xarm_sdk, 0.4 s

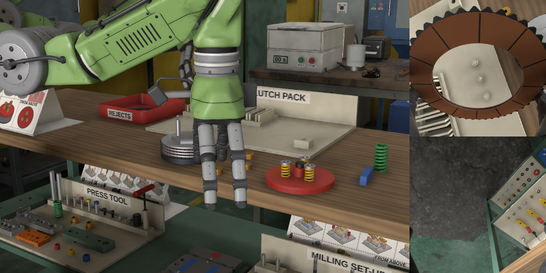R 451 -383 1046, 0 0 -100, 1 100 0, 126, tips 18 -89 137, 18 89 137, -18 89 137, -18 -89 137. L 527 306 1085, 45 -30 -84, -83 -48 -28, 126, tips 19 77 143, 18 -77 143, -18 -78 143, -18 78 143. Base. Camera 369 -1048 1302, 9 96 -28, 99 -10 -2
right.set_servo_cartesian([450.8, -382.6, 1046.3, -179.9, -0.2, 179.7])
right.set_gripper_position(850)
right.move_thumb(18.5, -88.8, 137.4)
right.move_index(18.4, 89.3, 136.9)
right.move_middle(-18.4, 88.7, 136.9)
right.move_ring(-18.4, -89.0, 137.1)
left.set_servo_cartesian([527.1, 306.0, 1085.1, -161.6, -28.0, -69.1])
left.set_gripper_position(850)
left.move_thumb(19.1, 77.4, 143.1)
left.move_index(18.4, -77.2, 143.1)
left.move_middle(-18.4, -77.9, 143.2)
left.move_ring(-18.4, 77.7, 143.3)
base.move(0.0, 0.0, 0.0)

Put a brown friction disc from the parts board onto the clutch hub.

right.set_servo_cartesian([450.5, -383.2, 1046.3, -179.9, -0.2, 179.7])
right.move_thumb(18.5, -88.7, 137.5)
right.move_index(18.4, 89.7, 136.7)
right.move_middle(-18.4, 88.7, 136.8)
right.move_ring(-18.4, -89.2, 137.4)
left.set_servo_cartesian([486.3, 206.4, 1066.4, -170.6, -4.6, -77.1])
left.set_gripper_position(830)
left.move_thumb(16.8, 27.3, 149.1)
left.move_index(21.4, -3.2, 143.1)
left.move_middle(-15.4, -2.9, 143.2)
left.move_ring(-15.4, 2.7, 143.4)
